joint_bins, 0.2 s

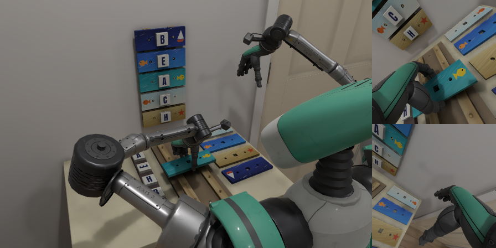R joints 114 40 -68 85 -106 97 -139, 571 -179 1234, 0 0 -100, 100 0 0, 96, tips 15 -12 123, 21 106 124, 4 106 125, -13 107 122, -28 104 102. L joints 127 43 -115 120 69 -68 83, 494 95 1003, -1 -1 -100, -100 -2 1, 60, tips 15 -10 124, 23 -85 125, 7 -85 125, -10 -43 56, -22 -42 51. Torso joints 244. Base. Camera -214 417 1617, 79 -35 -51, -41 -91 0

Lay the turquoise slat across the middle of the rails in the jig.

128 128 128 128 128 128 128 255 128 128 128 128 128 128 128 128 128 128 128 128 128 128 128 128 128 127 128 127 127 127 119 128 128 128 128 128 128 128 128 128 128 128 128 128 128 128 128 128 128 128
